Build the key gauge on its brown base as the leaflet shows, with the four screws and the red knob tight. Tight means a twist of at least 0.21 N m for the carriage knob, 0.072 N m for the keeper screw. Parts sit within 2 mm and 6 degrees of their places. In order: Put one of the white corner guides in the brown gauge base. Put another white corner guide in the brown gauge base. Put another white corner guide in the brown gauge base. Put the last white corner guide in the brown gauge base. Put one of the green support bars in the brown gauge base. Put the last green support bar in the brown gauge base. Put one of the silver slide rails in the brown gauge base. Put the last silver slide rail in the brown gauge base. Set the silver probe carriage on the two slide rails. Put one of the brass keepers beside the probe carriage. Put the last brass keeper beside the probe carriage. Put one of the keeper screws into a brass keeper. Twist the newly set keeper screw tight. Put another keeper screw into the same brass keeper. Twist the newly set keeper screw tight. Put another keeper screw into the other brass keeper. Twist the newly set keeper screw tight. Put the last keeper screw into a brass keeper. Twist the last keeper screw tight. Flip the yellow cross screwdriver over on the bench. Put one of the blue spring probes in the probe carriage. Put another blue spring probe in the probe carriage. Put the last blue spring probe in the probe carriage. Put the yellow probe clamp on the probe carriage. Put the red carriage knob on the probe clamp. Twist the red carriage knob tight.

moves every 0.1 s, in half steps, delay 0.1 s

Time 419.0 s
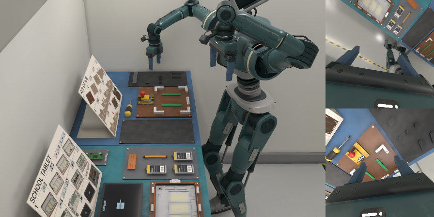C532 R489737741500600500546500589080e544668790 L552653548500600501465500594110e619632543

done
